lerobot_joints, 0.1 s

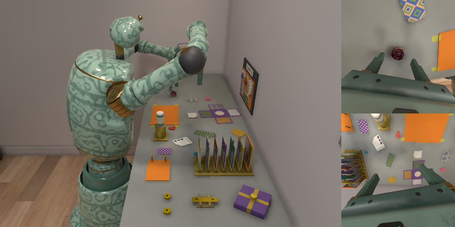R joints 142 26 -96 99 -95 117 -146, 461 -85 276, 0 0 -100, 0 100 0, 110. L joints 119 69 -105 119 124 -101 38, 464 324 64, 2 -2 -100, -67 -74 0, 72. Torso joints 194. Base. Camera 72 -1186 713, 21 86 -47, 97 -24 -1
{"right_j1.pos": 141.9, "right_j2.pos": 25.6, "right_j3.pos": -96.3, "right_j4.pos": 98.6, "right_j5.pos": -95.1, "right_j6.pos": 116.7, "right_j7.pos": -146.4, "right_grip.pos": 100, "left_j1.pos": 118.5, "left_j2.pos": 69.4, "left_j3.pos": -105.2, "left_j4.pos": 118.9, "left_j5.pos": 123.9, "left_j6.pos": -101.2, "left_j7.pos": 38.0, "left_grip.pos": 65, "t1.pos": 194.1, "forward.pos": 0.0, "left.pos": 0.0, "turn_left.pos": 0.0}

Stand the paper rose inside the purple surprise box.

{"right_j1.pos": 141.9, "right_j2.pos": 25.6, "right_j3.pos": -96.3, "right_j4.pos": 98.6, "right_j5.pos": -95.1, "right_j6.pos": 116.7, "right_j7.pos": -146.4, "right_grip.pos": 100, "left_j1.pos": 116.8, "left_j2.pos": 69.6, "left_j3.pos": -105.4, "left_j4.pos": 118.9, "left_j5.pos": 121.6, "left_j6.pos": -99.4, "left_j7.pos": 37.2, "left_grip.pos": 65, "t1.pos": 194.1, "forward.pos": 0.2, "left.pos": 0.2, "turn_left.pos": 0.0}
